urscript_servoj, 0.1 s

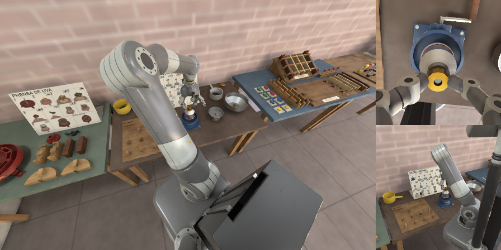R joints -16 34 -67 110 16 71 22, 449 -299 190, 0 -2 -100, -32 -95 2, 24, tips 0 -25 176, 30 95 176, 0 22 178, -30 94 176. Torso joints 700. Base. Camera -4 109 792, 45 -39 -80, -65 -76 0
servoj([-0.2756, 0.5909, -1.1780, 1.9250, 0.2801, 1.2320, 0.3910])
rq_move(214)
set_thumb([0.000, -0.025, 0.176])
set_index([0.030, 0.095, 0.176])
set_middle([0.000, 0.022, 0.178])
set_ring([-0.030, 0.094, 0.176])
set_torso([0.700])
set_base([0.000, 0.000, 0.0000])

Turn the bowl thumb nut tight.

servoj([-0.3278, 0.6966, -1.2950, 1.9184, 0.3641, 1.3245, 0.7654])
rq_move(239)
set_thumb([0.000, -0.015, 0.172])
set_index([0.030, 0.094, 0.177])
set_middle([0.000, 0.006, 0.171])
set_base([0.000, 0.000, -0.0002])
